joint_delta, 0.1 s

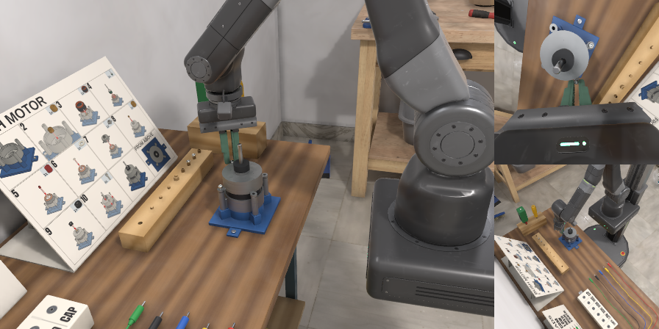R joints 3 34 104 0 42 64, 459 -83 109, 0 0 -100, 92 40 0, 8. Torso joints 488. Camera 178 674 579, 27 -81 -52, -96 -27 -7

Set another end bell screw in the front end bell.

R501509503500487499493
